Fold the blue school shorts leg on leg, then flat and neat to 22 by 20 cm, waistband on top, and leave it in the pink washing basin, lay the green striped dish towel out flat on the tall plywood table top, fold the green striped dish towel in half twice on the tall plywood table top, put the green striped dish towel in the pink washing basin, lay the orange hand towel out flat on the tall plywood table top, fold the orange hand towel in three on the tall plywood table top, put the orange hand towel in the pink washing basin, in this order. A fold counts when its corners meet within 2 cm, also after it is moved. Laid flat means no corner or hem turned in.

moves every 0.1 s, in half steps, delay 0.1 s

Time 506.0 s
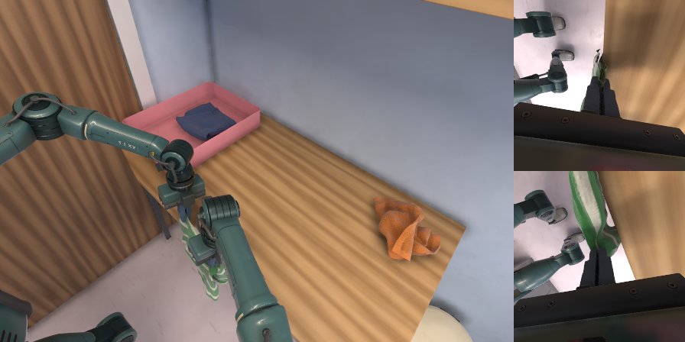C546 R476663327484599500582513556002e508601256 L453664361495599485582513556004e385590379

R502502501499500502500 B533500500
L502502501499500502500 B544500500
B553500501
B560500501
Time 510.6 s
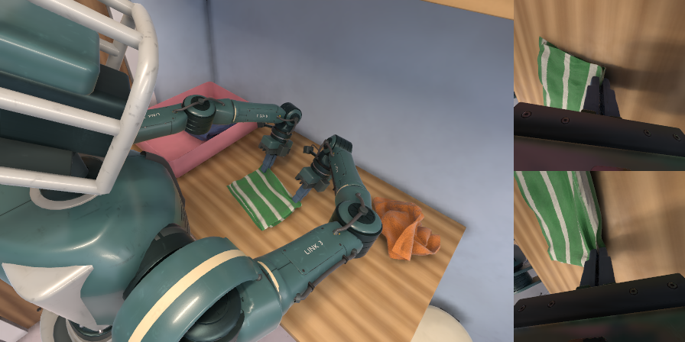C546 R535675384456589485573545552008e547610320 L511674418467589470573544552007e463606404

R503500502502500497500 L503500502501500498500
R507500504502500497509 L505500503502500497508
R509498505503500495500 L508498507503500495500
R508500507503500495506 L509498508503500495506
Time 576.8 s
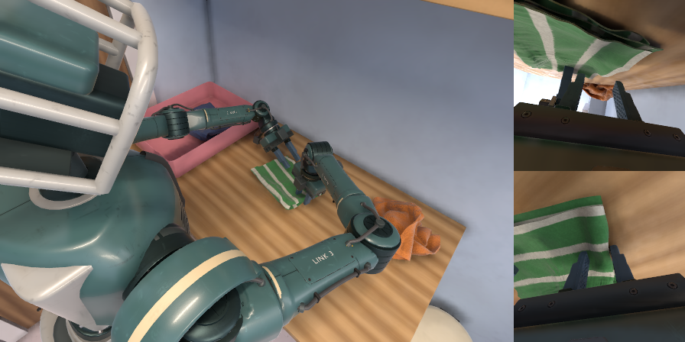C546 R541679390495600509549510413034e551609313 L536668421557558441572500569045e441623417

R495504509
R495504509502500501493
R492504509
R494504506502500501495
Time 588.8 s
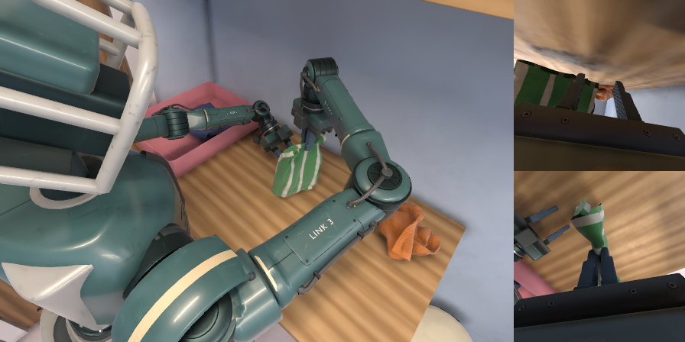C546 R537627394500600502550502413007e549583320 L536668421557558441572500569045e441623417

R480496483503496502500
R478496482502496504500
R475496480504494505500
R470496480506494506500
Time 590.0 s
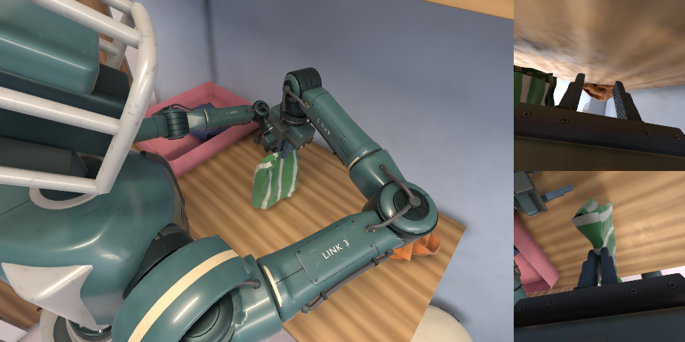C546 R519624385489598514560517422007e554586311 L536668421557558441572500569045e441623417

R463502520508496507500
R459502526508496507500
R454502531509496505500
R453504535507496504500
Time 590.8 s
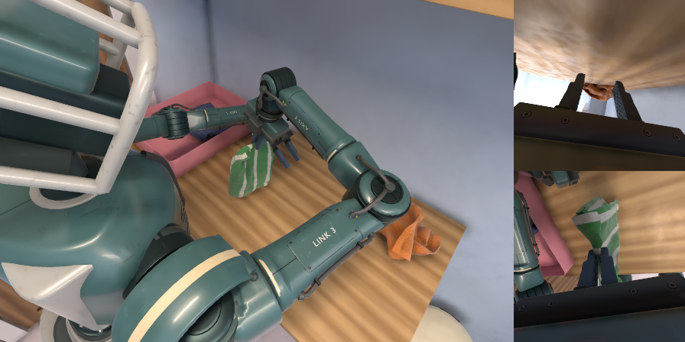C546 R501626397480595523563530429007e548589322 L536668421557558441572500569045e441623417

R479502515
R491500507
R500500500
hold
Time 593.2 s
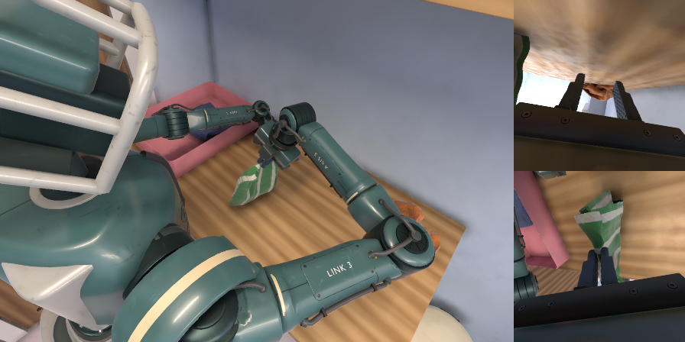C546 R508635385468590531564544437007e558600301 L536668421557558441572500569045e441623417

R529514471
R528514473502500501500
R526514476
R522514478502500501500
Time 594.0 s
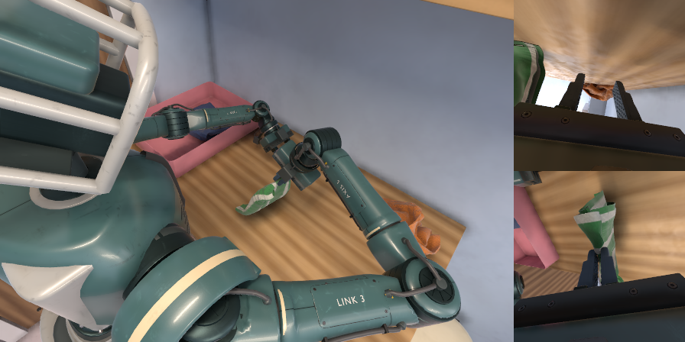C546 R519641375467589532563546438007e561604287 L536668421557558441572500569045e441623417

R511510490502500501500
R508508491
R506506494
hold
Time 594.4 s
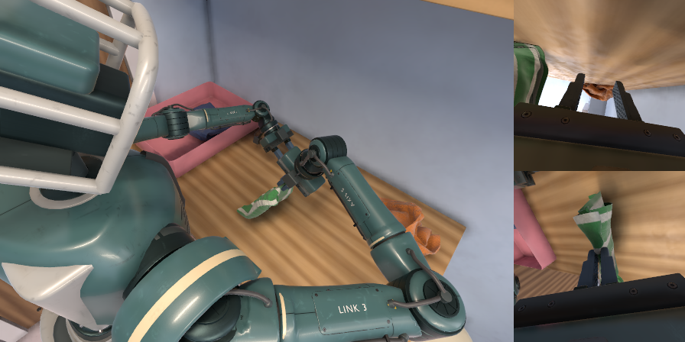C546 R521643373467588533563547438007e561605284 L536668421557558441572500569045e441623417

R503502499
hold
hold
hold
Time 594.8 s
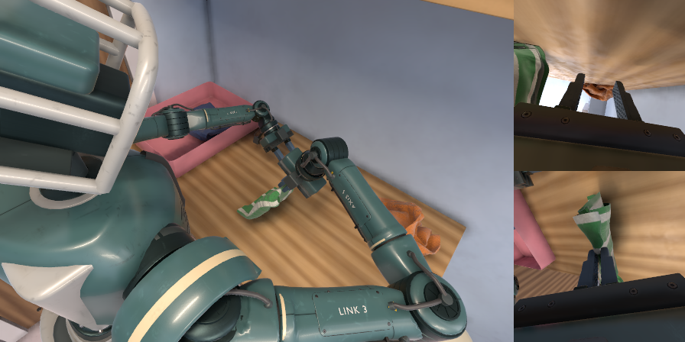C546 R521644373467588533563547438007e561605284 L536668421557558441572500569045e441623417

hold
R503504495
R508508491
R515516486501500503500
R517522482
R522528478
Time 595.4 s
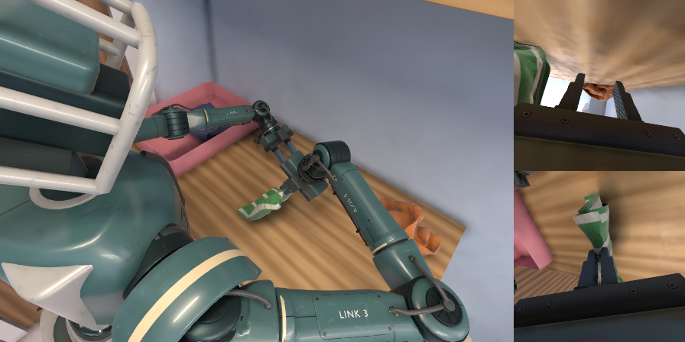C546 R523646370466588533563547438007e561606279 L536668421557558441572500569045e441623417

R523532477502500501500e500504465
R522534478
R521534480501500503500
R521536480
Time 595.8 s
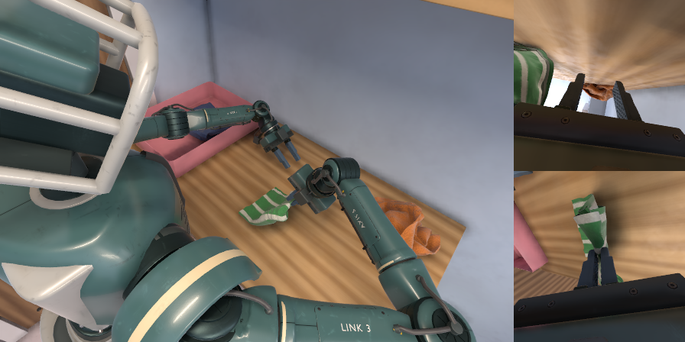C546 R528653366466588534562548439007e561608273 L536668421557558441572500569045e441623417

R521538480502500501500
R517540482
R516540484502500501500
R516540484
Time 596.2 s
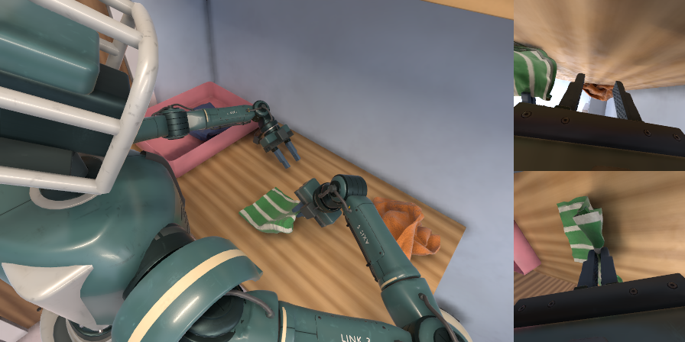C546 R532661362465587535562549439007e560611268 L536668421557558441572500569045e441623417

R516540484
R514538488
R511534490
R510526492
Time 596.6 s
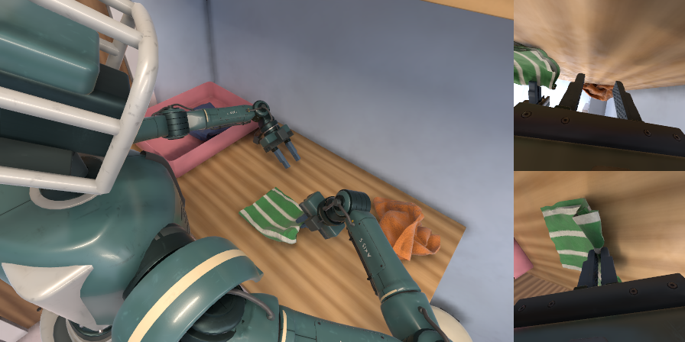C546 R535670359464587535562550439007e559613265 L536668421557558441572500569045e441623417

R506520494
R504510498
hold
hold
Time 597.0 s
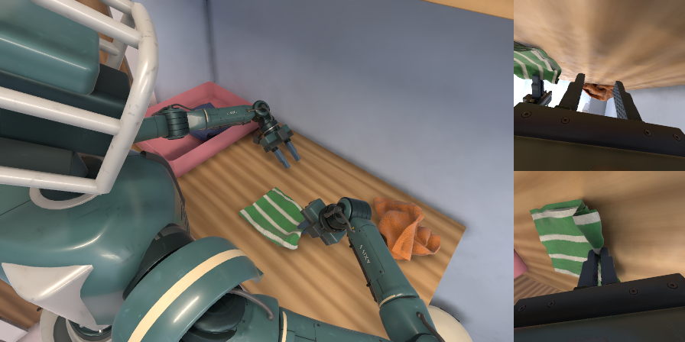C546 R536673358464587535562550439007e559614264 L536668421557558441572500569045e441623417

hold
R500500500500500500509
hold
hold
R501500498498500499500
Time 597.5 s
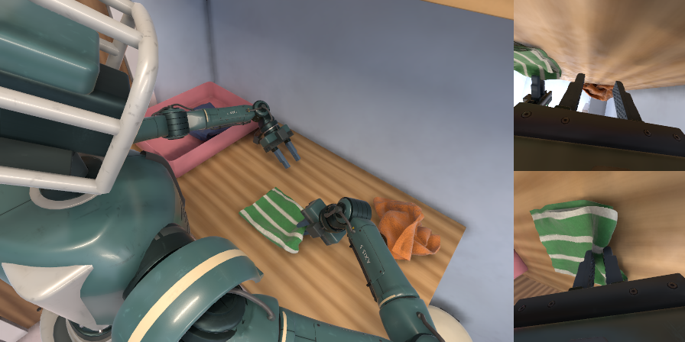C546 R536673358464587535562550439016e559614264 L536668421557558441572500569045e441623417

R503500499
R503500499498500496505
R505502496496500495500
R508502491494500494504
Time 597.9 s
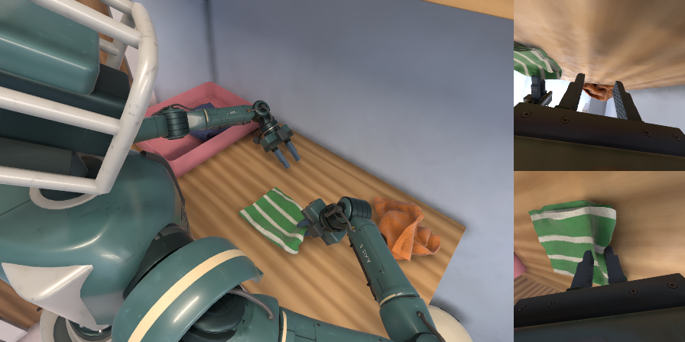C546 R537673357466588533563548438021e559613265 L536668421557558441572500569045e441623417

R512502488494500494500
R514500488494500494504
R514500488492500493500
R514500488492500490504
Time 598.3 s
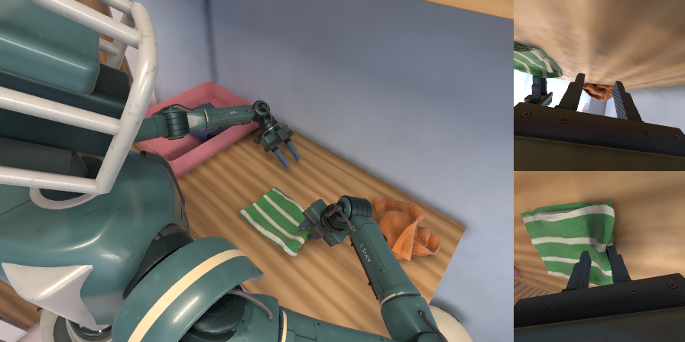C546 R539673355470591530564542436029e559612265 L536668421557558441572500569045e441623417

R515500486492500490500
R516500484492500490504
R519502484490500489500
R520500486490500489504
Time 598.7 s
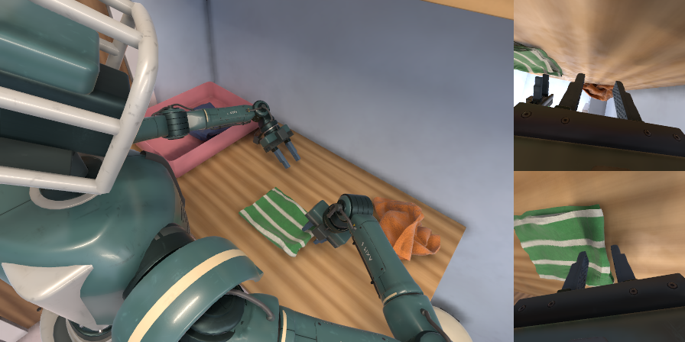C546 R543673352476594524567534434037e560611265 L536668421557558441572500569045e441623417

R518500490490500489500
R514498492490500489503
R512490496491500492500
R514480499492500493500
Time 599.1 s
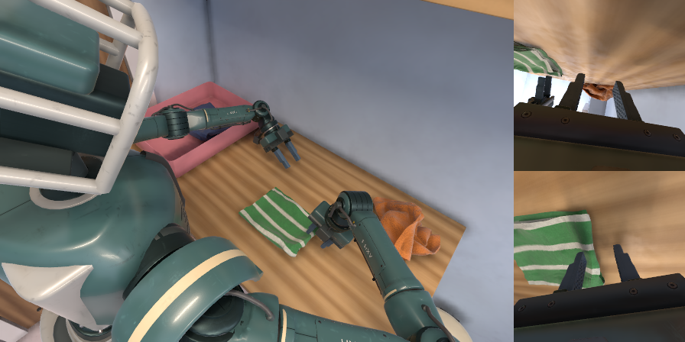C546 R546673349483597517569523432044e560609266 L536668421557558441572500569045e441623417

R514476504492500493500
R514476508492500493500
R512482514494500494500
R511488516496500495503
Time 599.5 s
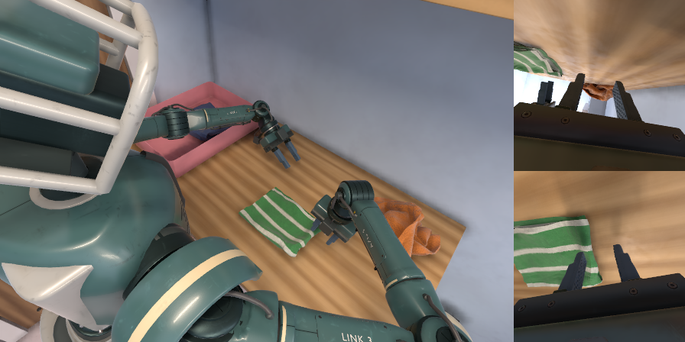C546 R549668351488599511570517431044e561607270 L536668421557558441572500569045e441623417

R511490521
R511492525498500499500
R511492532498500499500
R511494537498500496500e501492538
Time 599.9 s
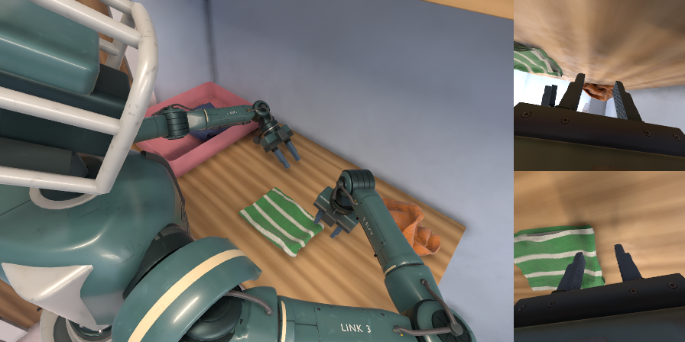C546 R551666355490599509571514431047e561607276 L536668421557558441572500569045e441623417

R509494543498500496500
R507496544
R505498538498500499500
R504500528499500497500
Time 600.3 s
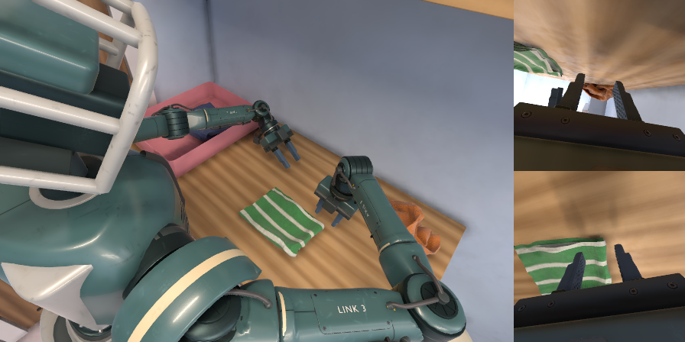C546 R553665364491599508571512430047e561606286 L536668421557558441572500569045e441623417

R502500515
hold
hold
hold
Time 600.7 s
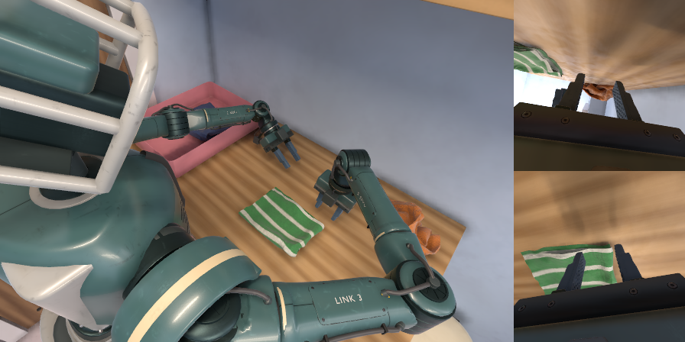C546 R554665367492599508571511430047e561606288 L536668421557558441572500569045e441623417

R498502496498502499500
R493504491495504497497
R492508490492506493500
R491512492492506493500
R491514492492508493500
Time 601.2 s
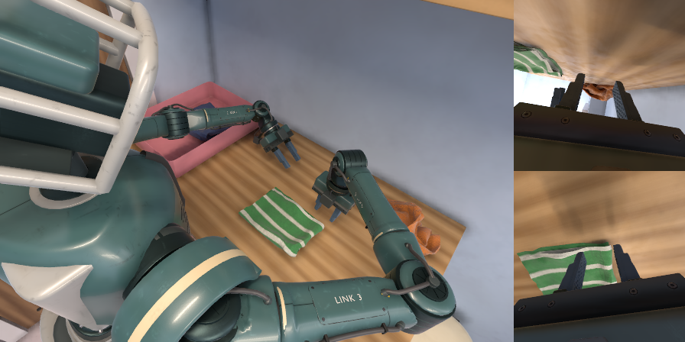C546 R552667365496600504569506428044e560606289 L536668421557558441572500569045e441623417

R491518492492508493500
R492520493492508493500
R492520493492506493500
R494522494494504494500
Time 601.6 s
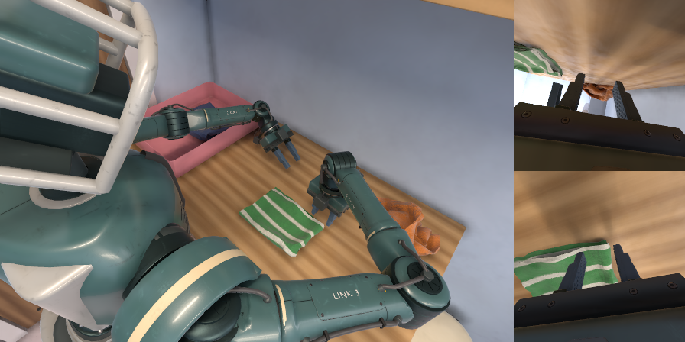C546 R551670364501600499565498424044e560607291 L536668421557558441572500569045e441623417

R496526495496502495500
R497526498498502499500
R498522499
R498514499
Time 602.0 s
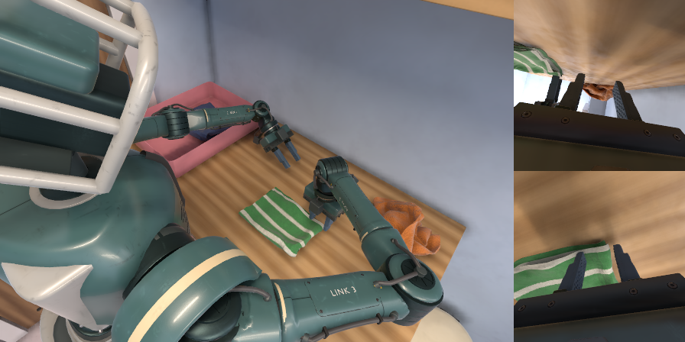C546 R550675363503600496564495423044e559609292 L536668421557558441572500569045e441623417

hold
hold
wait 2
R500502500
R500504500
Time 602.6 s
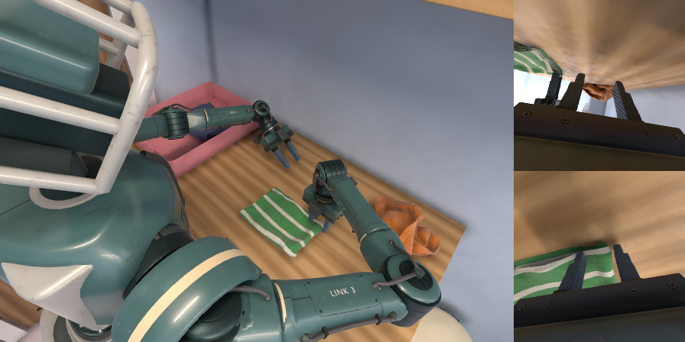C546 R549677363503600496564495423044e559610292 L536668421557558441572500569045e441623417

R500506500
hold
R500504500
R500504500
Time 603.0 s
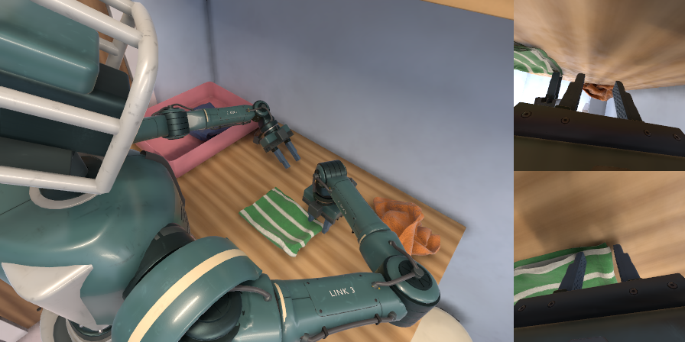C546 R549677363503600496564495423044e559610292 L536668421557558441572500569045e441623417

R500504500
R502504501
hold
hold
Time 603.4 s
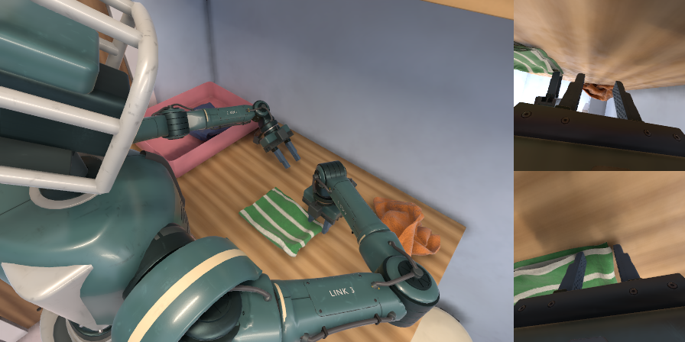C546 R550678363503600496564495423044e559611292 L536668421557558441572500569045e441623417

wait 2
R500502500498500499496
R497502501499500497500
R496502502499500497494
R498502503498500496493
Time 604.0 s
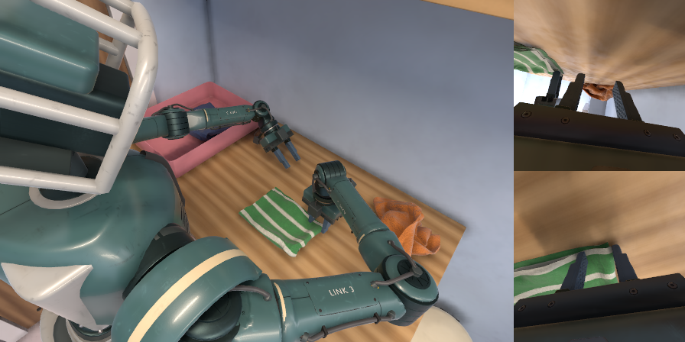C546 R549678363504600496564495423036e559611292 L536668421557558441572500569045e441623417

R498504503495502497494
R498504503495502497500
R498504503493500496497
R498504503492500493500
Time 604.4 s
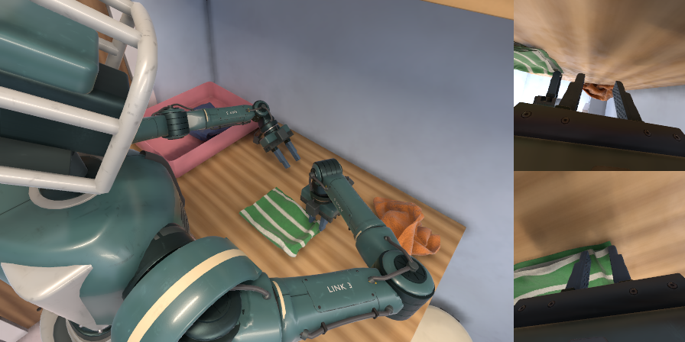C546 R549678364506600493563491423027e558610296 L536668421557558441572500569045e441623417

R498504503492500493495
R495504504492500493500
R496504502492500493497
R498506503494500494500
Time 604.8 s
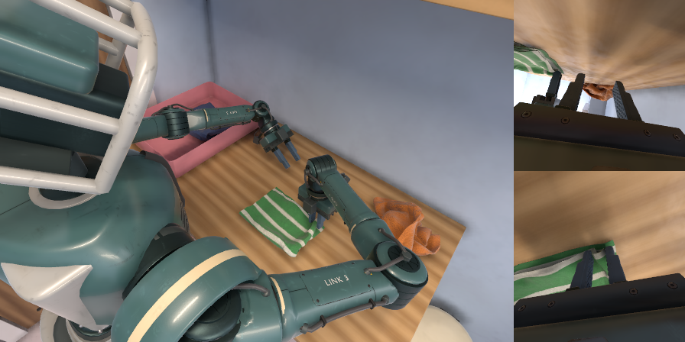C546 R548678365510599488563484424018e557610300 L536668421557558441572500569045e441623417

R499506502495500497500
hold
hold
hold
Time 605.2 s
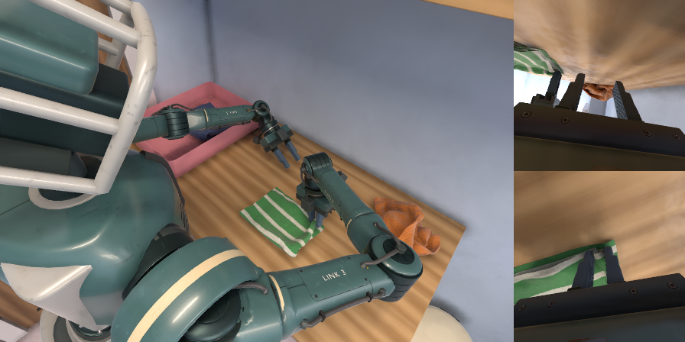C546 R548678365512598485563481424018e556610301 L536668421557558441572500569045e441623417

R496506502498500499493
R494506506497500498500
R493506508498500496493
R494506506498500496500
R495506504497500498495
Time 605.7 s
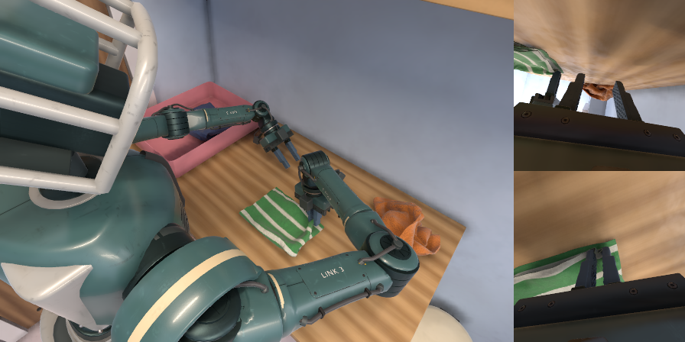C546 R547678366514598484562479425011e555610304 L536668421557558441572500569045e441623417

R495508504498500499495
R495506504500500500495
hold
hold
